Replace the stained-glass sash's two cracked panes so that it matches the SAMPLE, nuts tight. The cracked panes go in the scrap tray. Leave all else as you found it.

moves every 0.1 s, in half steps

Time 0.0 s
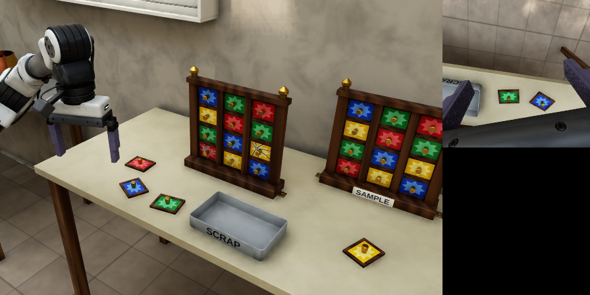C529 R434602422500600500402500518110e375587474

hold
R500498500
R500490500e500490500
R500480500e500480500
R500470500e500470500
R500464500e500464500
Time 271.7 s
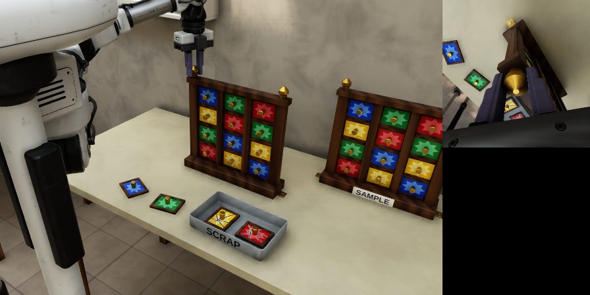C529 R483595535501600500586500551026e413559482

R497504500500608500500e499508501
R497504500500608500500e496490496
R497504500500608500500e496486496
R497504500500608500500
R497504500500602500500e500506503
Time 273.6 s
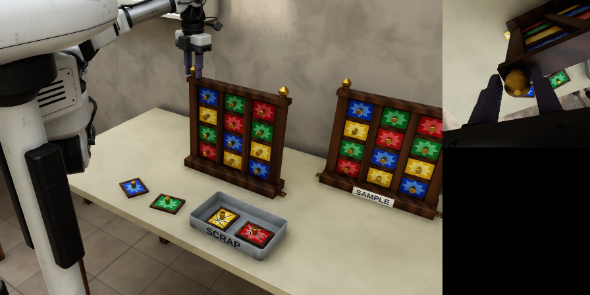C529 R482596535500600500572500430036e412560482

R501498499500452500500
R500500500500412500500e501488499
R500500500500394500500
R499500501500390500500e498488496
R500500500500390500500
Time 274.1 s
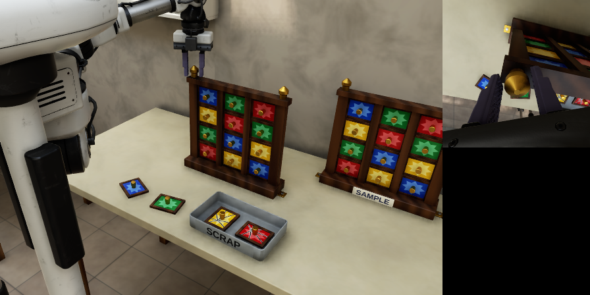C529 R482596535500600500600500499036e412557482

R500500500500390500500e500488497
R500500500500390500500
R500500500500388500500e503482497
R500500500500390500500
R500500500501390501500
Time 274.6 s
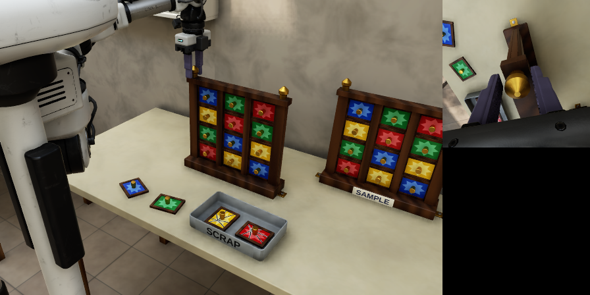C529 R482596535500600500551500586036e412554481

R500500500500390500500e501484496
R500500500500390500500
R500500500500390500500e503482494
R501500499500390500500
R500500500500388500500e501482493
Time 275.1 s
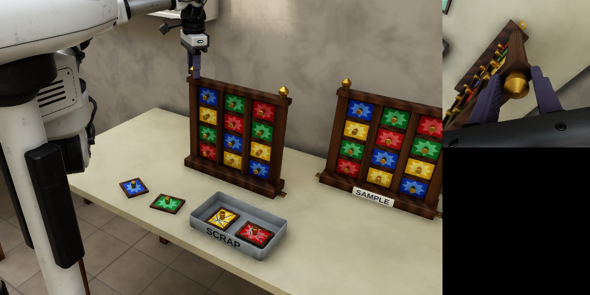C529 R482596535500600500461500592036e412550479

R500500500500388500500
R500500500500390500500
R500502500500390500500
R499500501500390500500
R500498500500390500500
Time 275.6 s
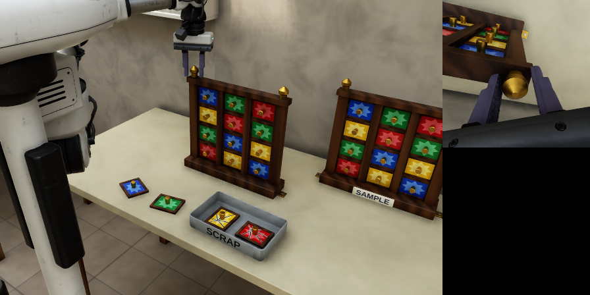C529 R482596535500600500401500513036e413547478

R501500499500390500500e500508503
R500500500500398500500
R500502500500436500500
R500500500500476500500
hold
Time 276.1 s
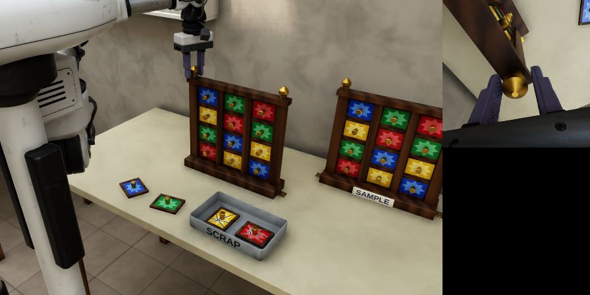C529 R482596535500600500423500437036e413547478

R500500500500500500464
hold
hold
hold
hold
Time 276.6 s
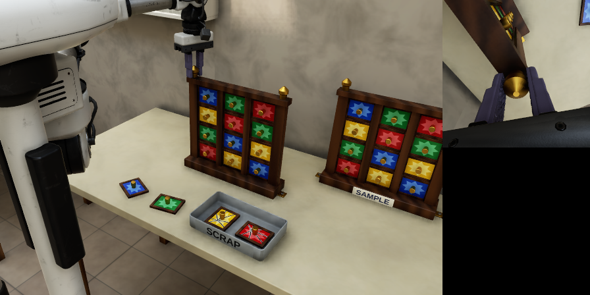C529 R482596535500600500423500437026e413547478

hold
R499498499500508500500
R499498499500548500500
R499498499500588500500e497514506
R499498499500608500500
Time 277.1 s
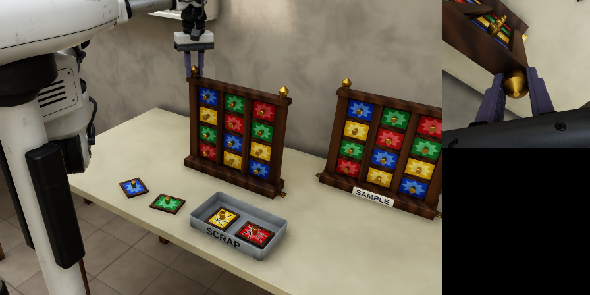C529 R482596535500600500406500466026e413549479

R499498499500612500500e497516506
R499498499500612500500
R499498499500610500500e499514504
R499498499500610500500
R499498499500612500500e499512504
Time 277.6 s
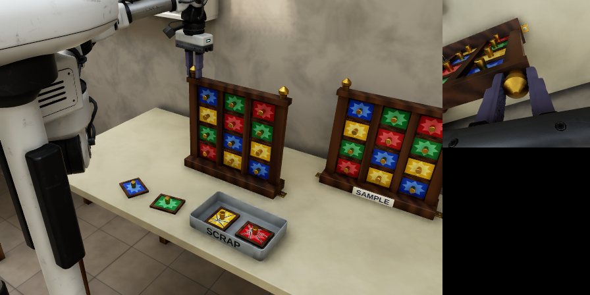C529 R482596535500600500430500572026e412554481

R499498499500612500500
R499500499500612500500e499512504
R499500499500612500500
R497500500500612500500e500510503
R497500500500610500500
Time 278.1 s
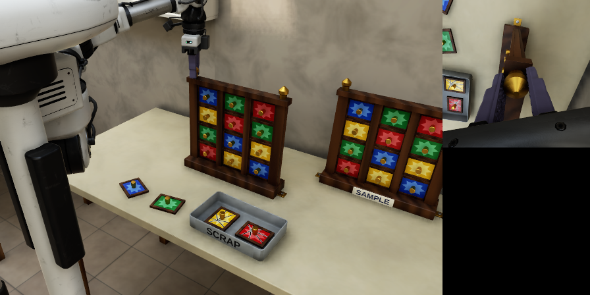C529 R482596535500600500528500596026e412557482

R497500500500610500500e500510503
R499500499500610500500
R499500499500610500500e500510503
R497500500500610500500
R497500500500612500500e500506503
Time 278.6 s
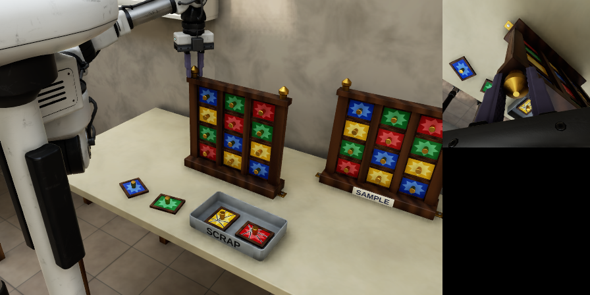C529 R482596535501600500597499525026e412560483

R497500500500612500500e500484497
R497500500500610500500e498484496
R497500500500610500500
R497500500500602500500e500508503
R499500499500564500500
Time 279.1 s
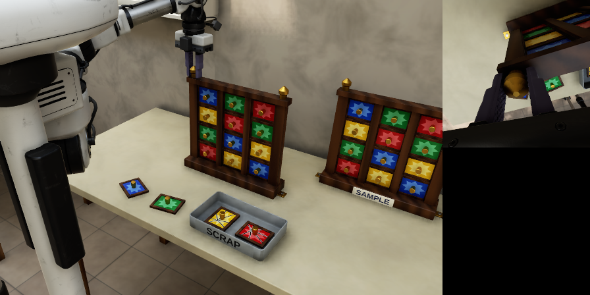C529 R482596535500600500575500434026e412560482

hold
R497500500500504500500
hold
hold
R499500499500498500510
R499500499500498500509
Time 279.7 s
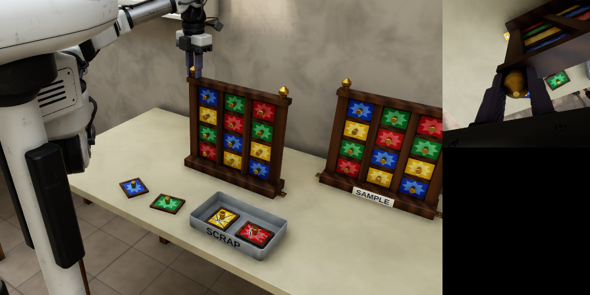C529 R482596535500600500572500430026e412560483

hold
hold
R500500500500492500500
R500500500500454500500
R500500500500412500500e501488499
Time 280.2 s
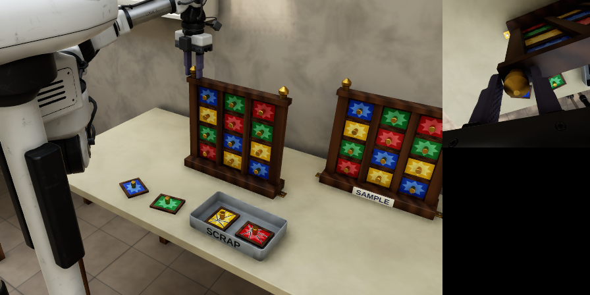C529 R482596535500600500581500442035e412560482

R500500500500392500500
R500498500500390500500e500486497
R500500500500390500500
R500500500500390500500e500488497
R500502500500390500500
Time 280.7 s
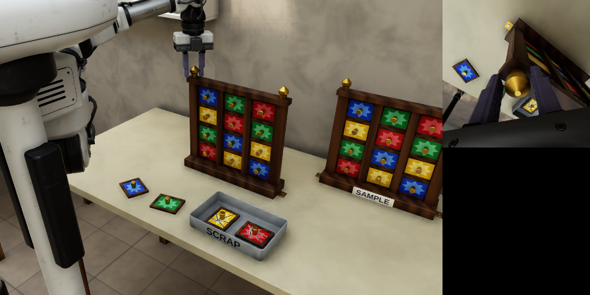C529 R482596535501600500592500539035e412557482

R500500500501390501500e501484496
R500498500500390500500
R500498500500388500500e503482494
R500500500500388500500
R500500500500390500500e503480494
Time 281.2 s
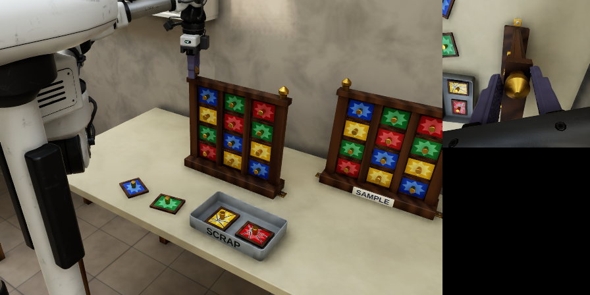C529 R482596535500600500512500599035e412553480

R500500500500390500500
R500500500500390500500
R500502500500390500500e503484494
R500500500500390500500
R500498500500390500500e504480493
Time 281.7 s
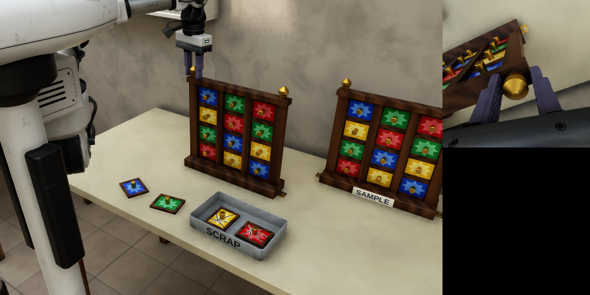C529 R482596535500600500420500560035e412548479

R500500500500390500500e500500500
R500500500500390500500
R500502500500390500500
R500500500500390500500e500500500
R500498500500396500500
